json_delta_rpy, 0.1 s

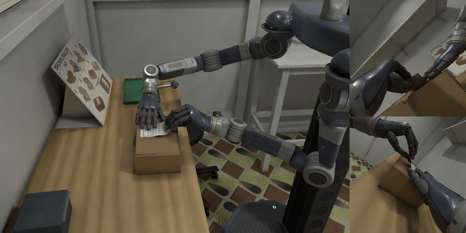R 580 -114 20, 9 40 -91, 11 91 41, 33, tips 56 103 75, 27 146 93, 4 155 99, -18 146 96, -39 123 85. L 530 -15 110, 94 -5 -34, -34 9 -94, 0, tips 16 -39 124, 21 -51 125, 4 -51 125, -12 -43 120, -27 -49 109. Base. Camera 655 849 678, -14 -84 -53, -99 16 0

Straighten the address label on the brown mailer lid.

{"right": {"grip": 0.17, "middle": {"middle_x": -0.4, "middle_y": -1.3, "middle_z": 0.9}}, "left": {"grip": 0.01, "thumb": {"thumb_x": 0.0, "thumb_y": 2.0, "thumb_z": -0.1}, "index": {"index_x": 0.1, "index_y": -2.3, "index_z": 0.0}, "middle": {"middle_x": 0.0, "middle_y": -1.7, "middle_z": 0.0}, "ring": {"ring_x": 0.0, "ring_y": -2.1, "ring_z": 0.0}, "little": {"little_x": 0.0, "little_y": -1.6, "little_z": 0.0}}}
